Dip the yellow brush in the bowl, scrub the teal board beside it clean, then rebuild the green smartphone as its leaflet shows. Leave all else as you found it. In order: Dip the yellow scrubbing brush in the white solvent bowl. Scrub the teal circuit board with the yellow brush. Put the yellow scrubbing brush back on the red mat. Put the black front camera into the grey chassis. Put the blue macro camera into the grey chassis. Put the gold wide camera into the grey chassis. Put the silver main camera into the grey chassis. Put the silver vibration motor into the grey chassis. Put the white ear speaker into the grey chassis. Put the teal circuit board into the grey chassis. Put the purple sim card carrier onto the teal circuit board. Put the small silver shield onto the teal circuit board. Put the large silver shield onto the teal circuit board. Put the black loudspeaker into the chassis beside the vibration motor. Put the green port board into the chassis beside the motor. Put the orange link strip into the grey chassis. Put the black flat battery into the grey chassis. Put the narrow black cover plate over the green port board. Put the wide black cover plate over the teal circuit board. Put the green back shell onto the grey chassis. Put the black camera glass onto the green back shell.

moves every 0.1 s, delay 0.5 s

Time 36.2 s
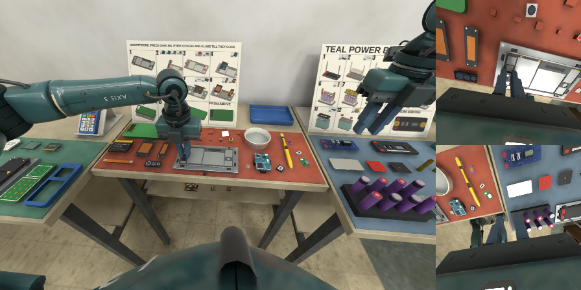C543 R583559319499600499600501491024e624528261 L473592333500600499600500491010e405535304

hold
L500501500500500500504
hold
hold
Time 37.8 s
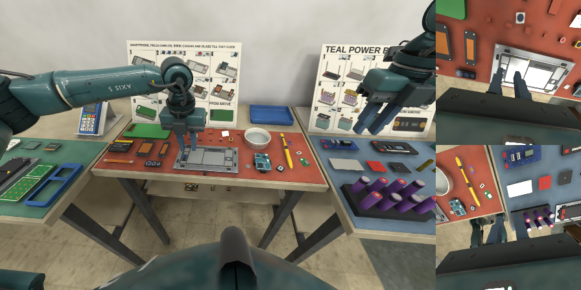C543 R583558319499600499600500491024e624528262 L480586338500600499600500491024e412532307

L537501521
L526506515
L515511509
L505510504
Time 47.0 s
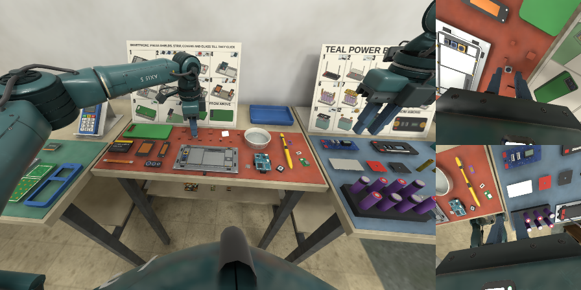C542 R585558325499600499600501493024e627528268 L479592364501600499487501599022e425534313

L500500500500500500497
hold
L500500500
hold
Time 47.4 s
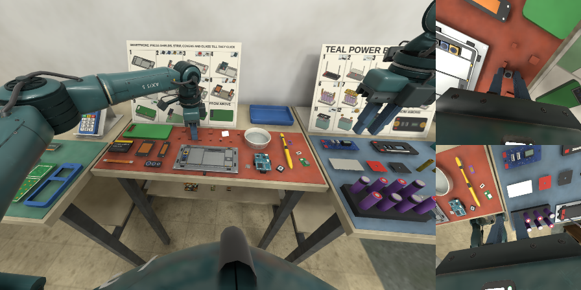C543 R583559319499600499600500491024e624528261 L478596360501600499487501599016e422536311

hold
hold
L500487500
L500476498500502500500
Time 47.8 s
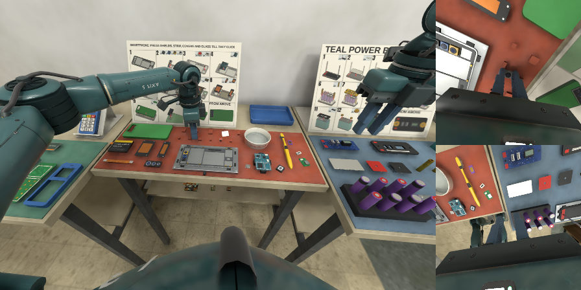C543 R583559319499600499600500491024e624528261 L478596361501600499487501599015e422536311

L499475495501510500500
L498485491500520500500
L498493490500529500500
L498498488499534500500
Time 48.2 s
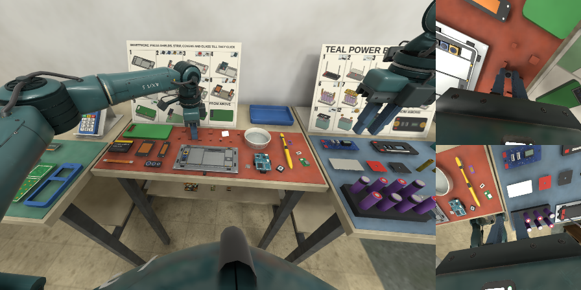C543 R583559319499600499600500491024e624528261 L478595360501600499487501599015e422535311

L497500487500536500500
L497500486500537500500e489498496
L497500486500536500500e490496496
L498500486499536500500e492499497
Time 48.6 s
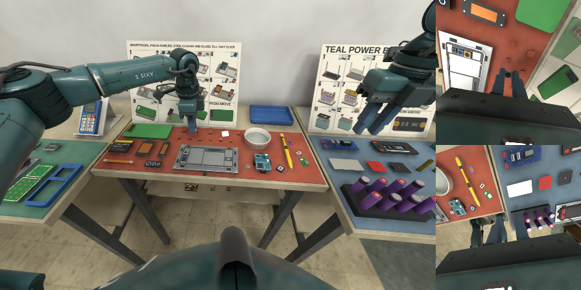C542 R585558325499600499600501493024e627528268 L479587361501600500511500599015e422532312

L497500486499537500500
L497500486500537500500
L497500486500537500500
L498500486500536500500
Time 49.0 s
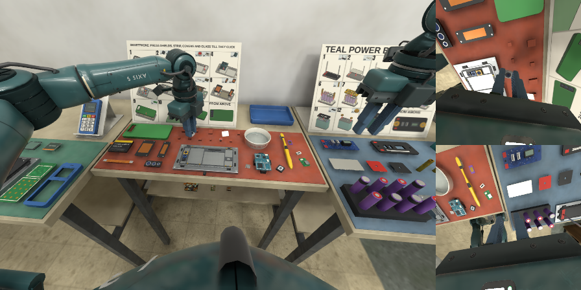C543 R583559319499600499600501491024e624528261 L476587352501600500560500580015e415531308

L498501489500536500500
L498502491499535501500
L498507493499523501500
L499512493500510500500
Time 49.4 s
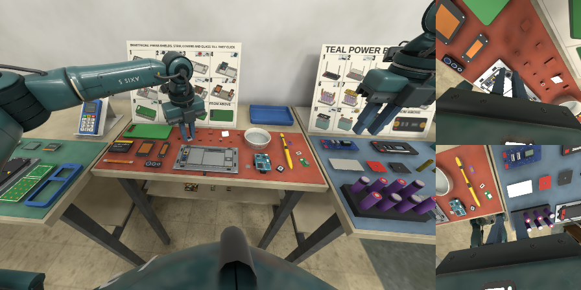C543 R583559319499600499600501491024e624528261 L475587346501600499593500538015e411532307

L499510495500502500500
hold
L500500500500500500500
hold
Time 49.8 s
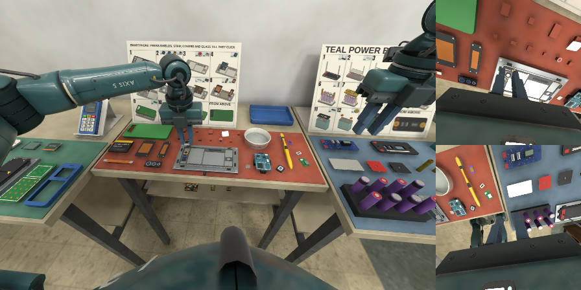C543 R583559319499600499600501491024e624528261 L474588342500600498600500493015e409534306

hold
hold
hold
hold
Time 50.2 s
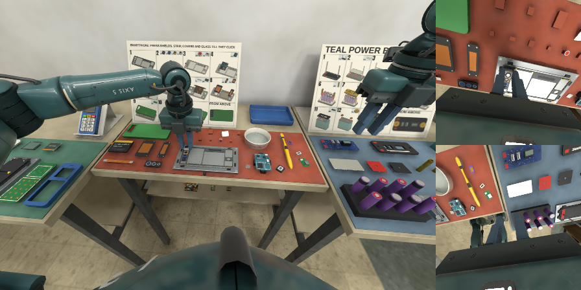C543 R583559319499600499600501491024e624528261 L474591341500600498600500491015e408535306

L500502500
L500504499
L500505499
L500504500
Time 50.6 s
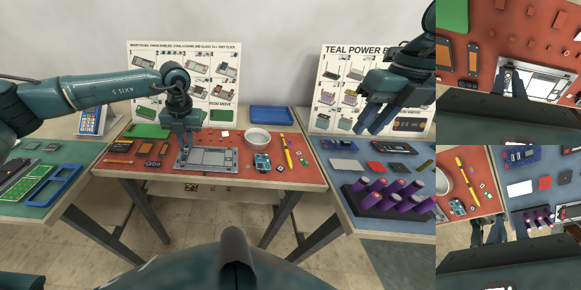C543 R583559319499600499600501491024e624528261 L474591341500600499600500491015e408535305

hold
hold
hold
L500500501
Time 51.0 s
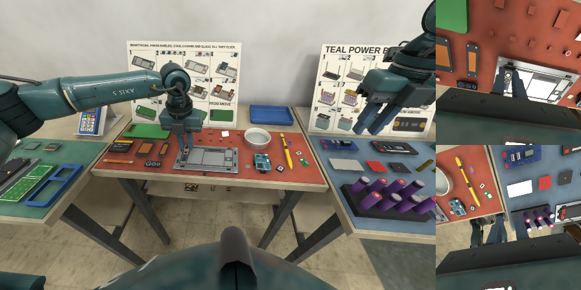C542 R585558325499600499600501493024e627528268 L476592344500600498600500493015e410535308

hold
L500501501
hold
hold
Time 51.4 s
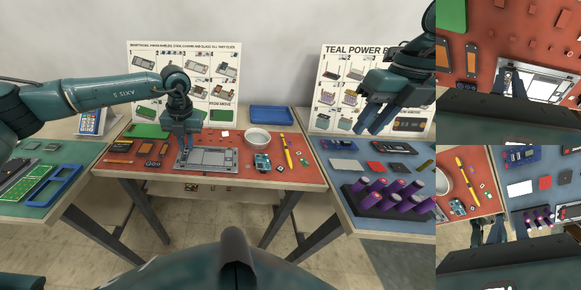C543 R583559319499600499600501491024e624528261 L474593340500600498600500491015e408536305

hold
hold
hold
L500501500500500500504
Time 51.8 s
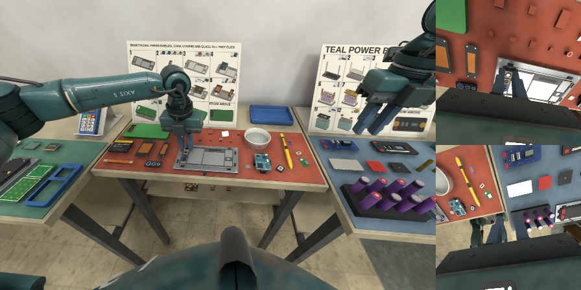C543 R583559319499600499600501491024e624528261 L474593341500600498600500491015e408536306

hold
hold
hold
L501500500
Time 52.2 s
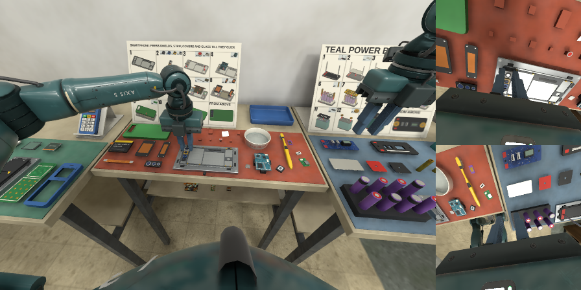C543 R583559319499600499600501491024e624528261 L474593341500600498600500491015e408536306

hold
hold
L503490501
L507481503500500500505
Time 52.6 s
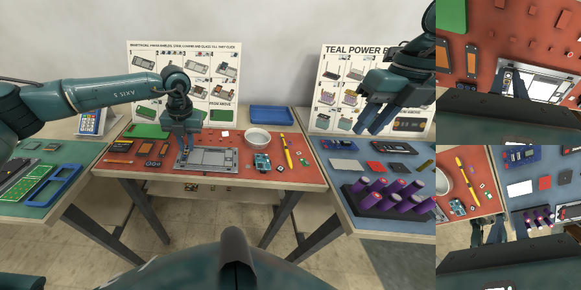C543 R583559319499600499600500491024e624528261 L474593341500600498600500491019e408536305

L520480509
L531491515
L540497521500500500497
L543500523
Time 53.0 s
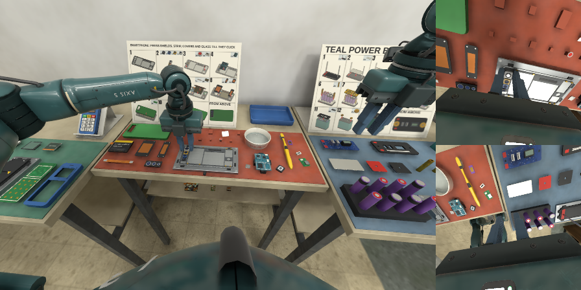C543 R583559319499600499600500491024e624528261 L474592341500600498600500491019e408535306

L541500521
L537502519
L525507514
L514511508
